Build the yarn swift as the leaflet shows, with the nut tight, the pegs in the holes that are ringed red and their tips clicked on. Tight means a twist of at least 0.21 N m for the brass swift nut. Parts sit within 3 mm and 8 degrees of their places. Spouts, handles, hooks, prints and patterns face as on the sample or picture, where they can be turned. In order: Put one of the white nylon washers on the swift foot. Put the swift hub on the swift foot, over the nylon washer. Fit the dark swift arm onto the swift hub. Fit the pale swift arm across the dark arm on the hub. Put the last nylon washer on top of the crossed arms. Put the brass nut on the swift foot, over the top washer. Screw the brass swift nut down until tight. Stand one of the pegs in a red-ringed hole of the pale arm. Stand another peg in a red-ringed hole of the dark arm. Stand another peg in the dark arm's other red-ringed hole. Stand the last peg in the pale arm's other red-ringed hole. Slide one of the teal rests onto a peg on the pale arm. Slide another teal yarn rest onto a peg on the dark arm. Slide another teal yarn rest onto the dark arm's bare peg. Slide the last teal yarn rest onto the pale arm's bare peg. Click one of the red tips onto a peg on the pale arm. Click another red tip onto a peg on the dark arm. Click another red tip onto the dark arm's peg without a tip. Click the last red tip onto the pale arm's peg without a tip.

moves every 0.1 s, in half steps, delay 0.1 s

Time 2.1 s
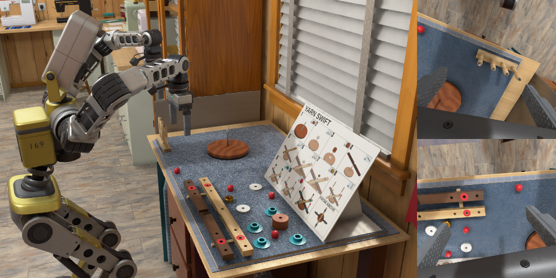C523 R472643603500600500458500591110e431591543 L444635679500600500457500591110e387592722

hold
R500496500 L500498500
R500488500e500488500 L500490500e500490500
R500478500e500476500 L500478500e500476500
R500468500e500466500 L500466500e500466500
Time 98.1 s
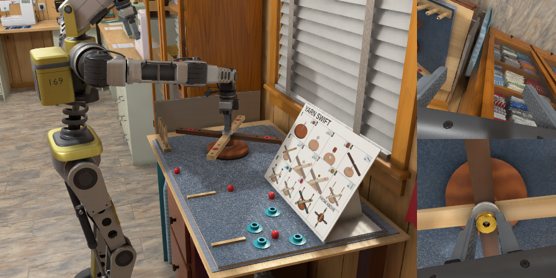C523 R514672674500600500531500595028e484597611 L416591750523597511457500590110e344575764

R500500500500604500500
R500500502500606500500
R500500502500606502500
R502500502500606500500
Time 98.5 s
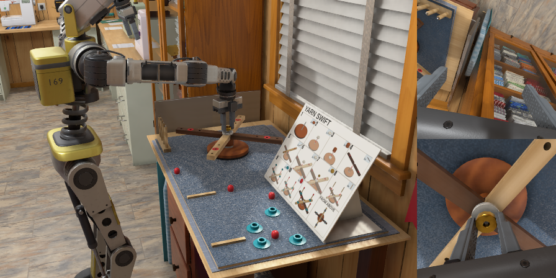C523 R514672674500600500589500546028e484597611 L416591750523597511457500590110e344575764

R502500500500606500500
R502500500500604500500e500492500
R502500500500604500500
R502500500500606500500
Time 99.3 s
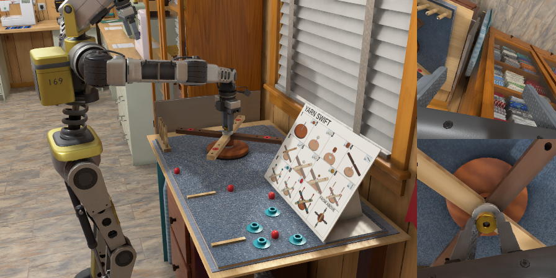C523 R513672674500600500546500411027e485596611 L416591750523597511457500590110e344575764

R502500500500604500500
R502500500500606500500
R502500500500606500500
R502500500500606500500
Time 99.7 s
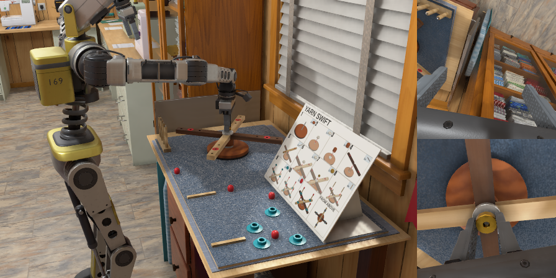C523 R513672674500600500470500405027e485596611 L416591750523597511457500590110e344575764

R502500500500604500500
R502498500500604500500e500490504
R502498500500606500500
R502498500500598500500
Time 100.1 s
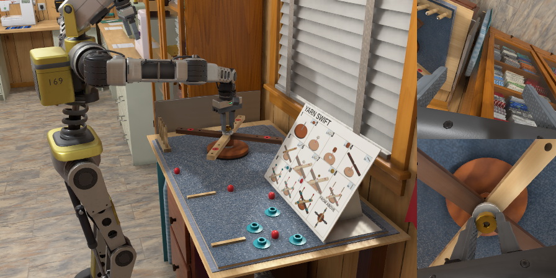C523 R514672674500600500411500454027e485595611 L416591750523597511457500590110e344575764

R502498500500562500500
hold
R502498500500504500500
hold
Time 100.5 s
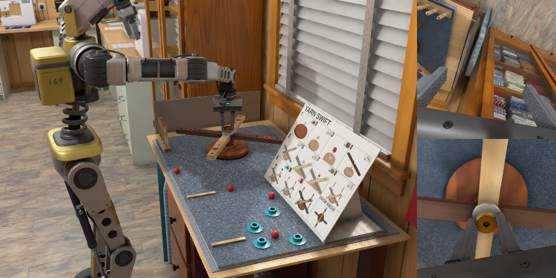C523 R514672674500600500400500499027e484595612 L416591750523597511457500590110e344575764

R502498500500492500511
R502498500500456500500
R500500500500416500500
R500502498500398500500
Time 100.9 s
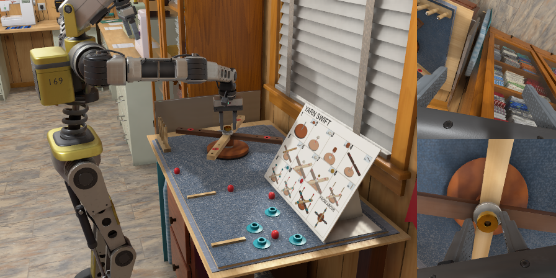C523 R514672674500600500401500486038e484595612 L416591750523597511457500590110e344575764

R498500500500394500500
R498500500500394500500
R500502500500396500500
R500502500500396500500
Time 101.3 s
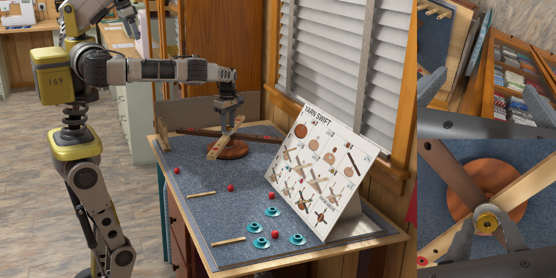C523 R514672674500600500439500421038e485596611 L416591750523597511457500590110e344575764

R500500500500394500500
R500500500500394500500
R500500500500396500500
R500500500500396498500
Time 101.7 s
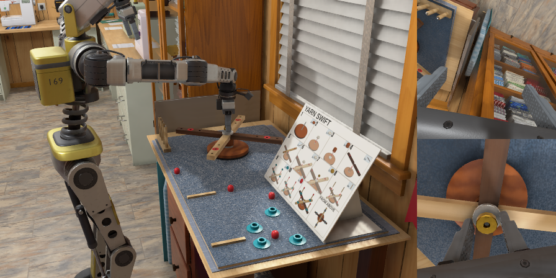C523 R514672674500600500513500401038e484597611 L416591750523597511457500590110e344575764

R500500500500394498500
R500500500500394500500
R500500500500396500500
R500500500500396500500
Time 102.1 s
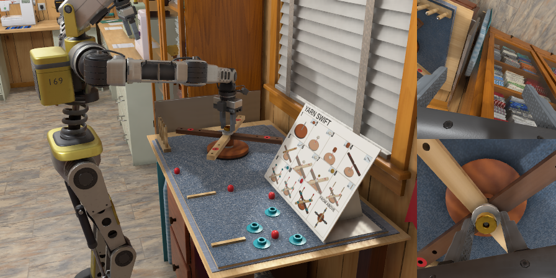C523 R514672674500600500579500439038e484597611 L416591750523597511457500590110e344575764

R500500500500394500500
R500500500500394500500
R500500500500394500500
R500500500500396500500
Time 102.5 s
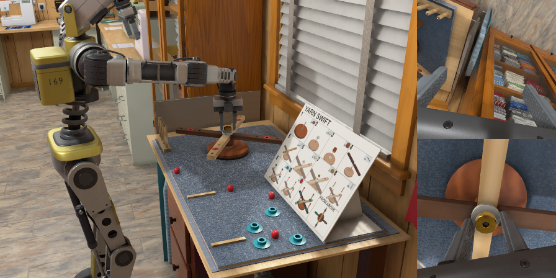C523 R514672674500600500599500513038e484598611 L416591750523597511457500590110e344575764

R500500500500396500500
R500500500500394500500
R500500500500394500500
R500500500500396500500
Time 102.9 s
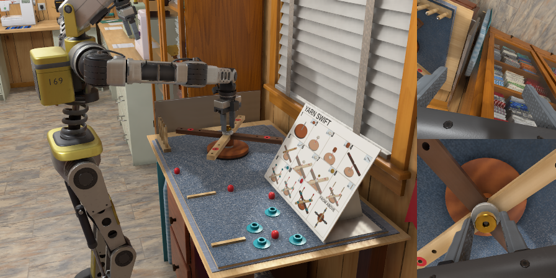C523 R514672674500600500561500579038e484598611 L416591750523597511457500590110e344575764

R500500500500396500500
R500500500500394500500
R500500500500394500500e500494500
R500500500500396500500
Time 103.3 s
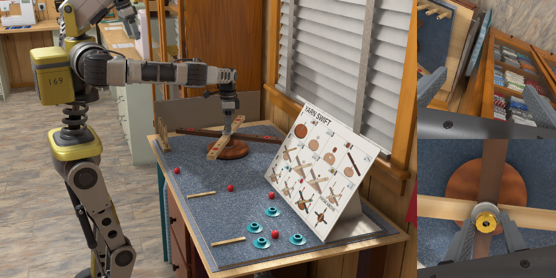C523 R514672674500600500487500599038e484598611 L416591750523597511457500590110e344575764

R500500500500402500500
R500500500500438500500
R500500500500478500500
hold
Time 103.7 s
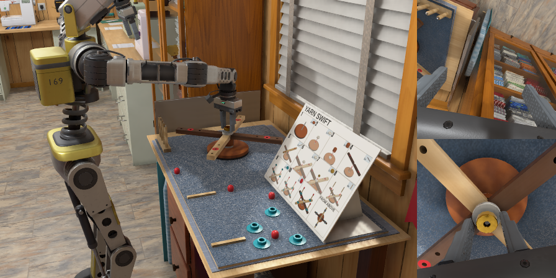C523 R514672674500600500430500571038e484598611 L416591750523597511457500590110e344575764

R500500500
R500500500500508500462
R500500500500544500500
R502500498500584500500
